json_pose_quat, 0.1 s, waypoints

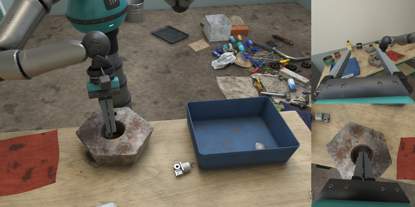R 362 -297 926, 29 -23 -93, -60 -80 1, 2. L 345 57 1200, 43 -90 -7, -90 -43 0, 80. Camera 775 -570 1436, -50 56 -66, 76 65 -3
{"right": {"position": [0.362, -0.297, 0.926], "rotation": [0.062, 0.932, -0.309, 0.177], "gripper": 0.002}, "left": {"position": [0.345, 0.057, 1.200], "rotation": [0.363, 0.617, -0.392, 0.577], "gripper": 0.080}}

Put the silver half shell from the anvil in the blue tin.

{"right": {"position": [0.370, -0.288, 0.945], "rotation": [0.059, 0.933, -0.309, 0.177], "gripper": 0.000}}
